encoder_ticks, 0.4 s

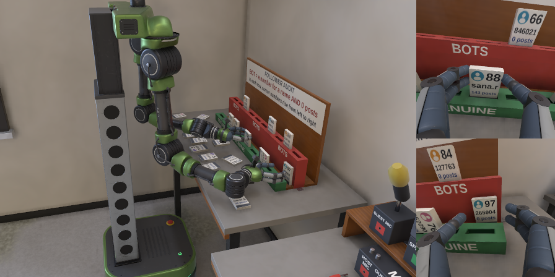R joints 55 -3 94 86 -100 4, 506 -427 81, 99 9 -9, 9 -100 0, 69, tips 0 -44 145, 12 43 147, -12 43 147. L joints -50 -10 105 -42 -15 137, 507 -91 93, 99 1 -15, 1 -100 0, 53, tips 0 36 145, 12 -35 147, -12 -35 147. Torso joints 566. Base. Camera -137 -1562 824, 26 86 -43, 96 -29 1
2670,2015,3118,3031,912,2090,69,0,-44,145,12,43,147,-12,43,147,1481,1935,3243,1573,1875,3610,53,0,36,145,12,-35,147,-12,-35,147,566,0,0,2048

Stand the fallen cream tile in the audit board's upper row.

2612,2043,3082,3030,976,2087,70,0,-44,145,12,43,147,-12,43,147,1481,1935,3243,1574,1875,3609,38,0,26,144,12,-28,146,-12,-28,146,566,0,0,2048
